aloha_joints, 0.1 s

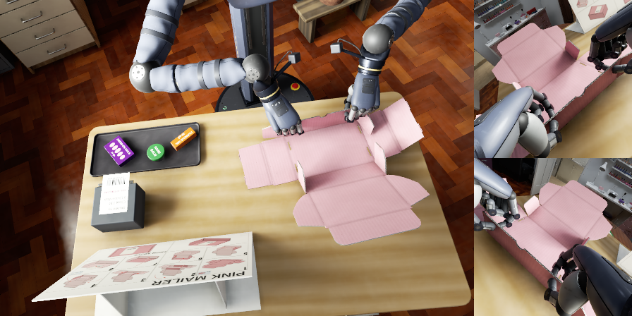R joints 53 38 -67 116 37 -72 64, 508 -60 47, -4 21 -98, 98 19 0, 0, tips 19 36 106, 20 52 108, 7 45 63, -10 43 56, -22 42 51. L joints 41 39 -48 113 44 -71 40, 520 99 48, -7 -20 -98, -95 32 0, 0, tips 19 -36 106, 20 -52 108, 7 -45 63, -10 -43 56, -22 -42 51. Torso joints 705. Camera 1003 -280 943, -45 4 -89, 28 95 -10
[0.709, 0.676, -0.843, 1.972, 0.764, -1.246, 0.705, 0.00, 0.019, -0.036, 0.106, 0.020, -0.052, 0.108, 0.007, -0.045, 0.063, -0.010, -0.043, 0.056, -0.022, -0.042, 0.051, 0.920, 0.666, -1.166, 2.020, 0.645, -1.253, 1.116, 0.00, 0.019, 0.036, 0.106, 0.020, 0.052, 0.108, 0.007, 0.045, 0.063, -0.010, 0.043, 0.056, -0.022, 0.042, 0.051, 0.705]

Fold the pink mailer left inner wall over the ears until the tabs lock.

[0.708, 0.678, -0.843, 1.972, 0.768, -1.242, 0.699, 0.00, 0.019, -0.033, 0.106, 0.020, -0.056, 0.108, 0.007, -0.045, 0.063, -0.011, -0.042, 0.056, -0.022, -0.042, 0.051, 0.922, 0.666, -1.165, 2.017, 0.651, -1.250, 1.110, 0.00, 0.019, 0.046, 0.100, 0.021, 0.041, 0.101, 0.007, 0.045, 0.063, -0.010, 0.043, 0.056, -0.021, 0.042, 0.052, 0.705]
